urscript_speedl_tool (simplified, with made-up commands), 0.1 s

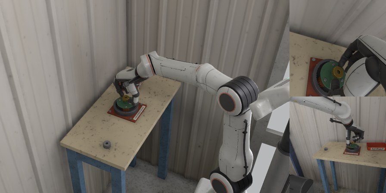R -58 1078 1246, -1 100 -1, -63 1 77, 21, tips 24 37 155, 24 96 156, 9 62 105, -14 57 94, -30 56 85. Camera 1880, 1 65 76, 100 -2 0

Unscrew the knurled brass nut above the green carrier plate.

speedl(in_tool([-0.007, -0.009, 0.002, 0.04, -0.05, 0.95]), a=5)
rq_move(215)
set_thumb([0.000, 0.000, 0.000])
set_index([0.000, 0.000, 0.000])
set_middle([0.000, 0.000, 0.000])
set_ring([0.000, 0.000, 0.000])
set_little([0.000, 0.000, 0.000])
